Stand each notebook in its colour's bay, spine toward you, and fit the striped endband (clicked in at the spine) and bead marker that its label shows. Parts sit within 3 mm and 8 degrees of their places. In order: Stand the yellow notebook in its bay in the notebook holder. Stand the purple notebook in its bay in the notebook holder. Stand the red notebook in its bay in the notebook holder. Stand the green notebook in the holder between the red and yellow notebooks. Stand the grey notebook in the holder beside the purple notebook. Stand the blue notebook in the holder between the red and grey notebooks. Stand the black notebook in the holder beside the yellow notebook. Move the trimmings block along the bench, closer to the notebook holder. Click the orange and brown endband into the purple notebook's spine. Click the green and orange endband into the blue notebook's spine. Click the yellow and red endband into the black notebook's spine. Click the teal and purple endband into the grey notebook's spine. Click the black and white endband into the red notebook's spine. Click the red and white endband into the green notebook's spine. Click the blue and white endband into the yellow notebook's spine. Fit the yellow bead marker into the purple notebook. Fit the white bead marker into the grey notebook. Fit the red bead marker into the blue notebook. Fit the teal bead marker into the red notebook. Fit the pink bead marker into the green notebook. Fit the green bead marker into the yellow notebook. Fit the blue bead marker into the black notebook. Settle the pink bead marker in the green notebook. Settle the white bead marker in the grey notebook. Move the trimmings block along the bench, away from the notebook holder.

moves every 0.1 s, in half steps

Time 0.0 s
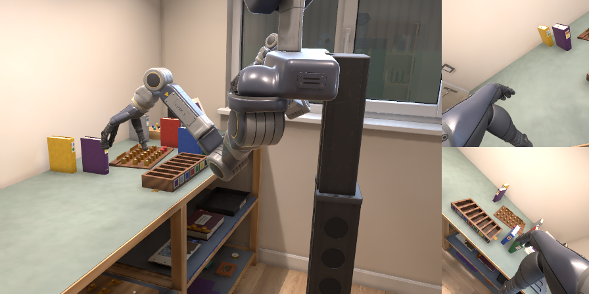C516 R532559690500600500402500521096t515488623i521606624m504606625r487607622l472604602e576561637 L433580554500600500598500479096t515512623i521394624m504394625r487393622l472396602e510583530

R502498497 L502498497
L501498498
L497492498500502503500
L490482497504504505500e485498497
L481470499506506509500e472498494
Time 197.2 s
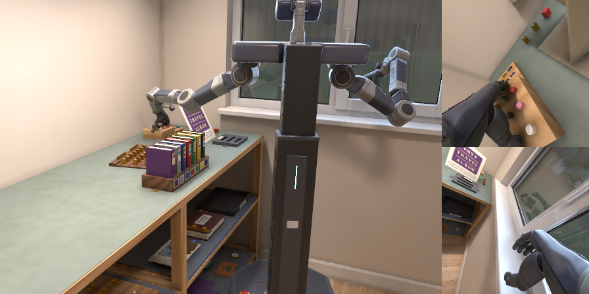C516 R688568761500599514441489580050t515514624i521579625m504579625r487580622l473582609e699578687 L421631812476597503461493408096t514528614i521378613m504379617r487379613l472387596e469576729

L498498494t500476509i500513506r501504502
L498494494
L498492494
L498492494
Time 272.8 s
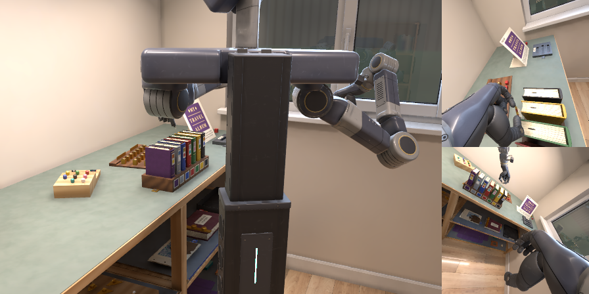C516 R613568616498599514428489569050t515514624i521579625m504579625r487580622l473582609e635578544 L458592674527596497512494401010t517471607i518437608m507455563r490457556l478458551e501529599

L575470522504536492500
L574474520504536492500
L569482519505536494500e489494505
L560500518505534494500t501495498i501505498e483500510
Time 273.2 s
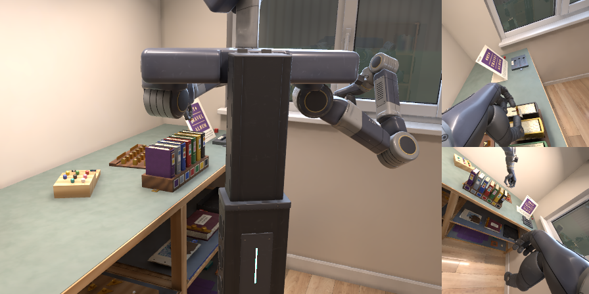C516 R613568616498599514428489569050t515514624i521579625m504579625r487580622l473582609e635578544 L475587679530595492484497401010t517471607i518437608m507455563r490457556l478458551e501528599

L547526513505534494500t501497498i501503499e476516515
L528544507504530495500m500500501r500501501l500501501
L511546502502520496500i500504498m500500502r500501502
L502534499502510496500
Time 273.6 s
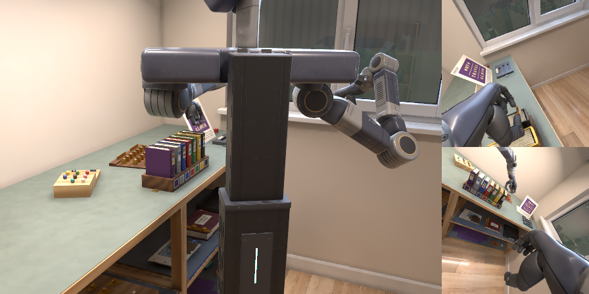C516 R613568616498599514428489569050t515514624i521579625m504579625r487580622l473582609e635578544 L482594682531594487463500407009t518470607i518437608m507455563r490458557l478459552e496533602

L499516498502504499500
hold
hold
hold
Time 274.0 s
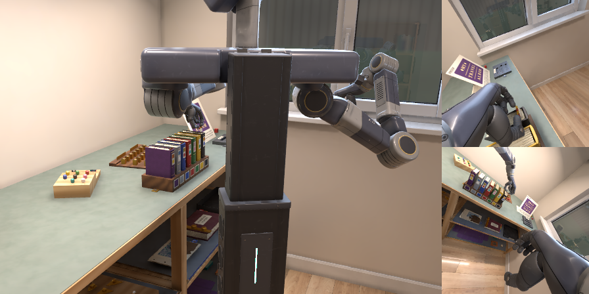C516 R613568616498599514428489569050t515514624i521579625m504579625r487580622l473582609e635578544 L483596682531594487461501408010t518470607i518437608m507455564r490458558l478459552e495534603

L498498497
hold
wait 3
L499508498500498500500
L499518498497496500500
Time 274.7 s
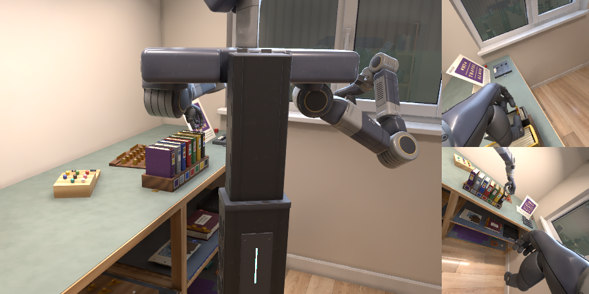C516 R613568616498599514428489569050t515514624i521579625m504579625r487580622l473582609e635578544 L483598682532594487462500407010t518470607i518437608m507455564r490458558l478459552e495534603

L505514496
L508506494
L508504494
L504506495502500503500
